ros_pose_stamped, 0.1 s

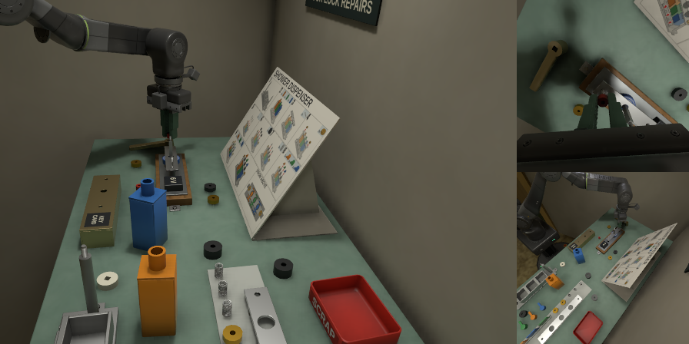R 595 402 96, 0 0 -100, 70 -72 0, 15. Camera 551 -613 498, 25 86 -45, 97 -24 8
pose: {position: {x: 0.5951, y: 0.4015, z: 0.0958}, orientation: {x: -0.927, y: -0.376, z: 0.003, w: 0.000}}
gripper: {position: 0.0148}

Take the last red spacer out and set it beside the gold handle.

pose: {position: {x: 0.5853, y: 0.4102, z: 0.1118}, orientation: {x: -0.918, y: -0.396, z: 0.003, w: 0.000}}
gripper: {position: 0.0000}
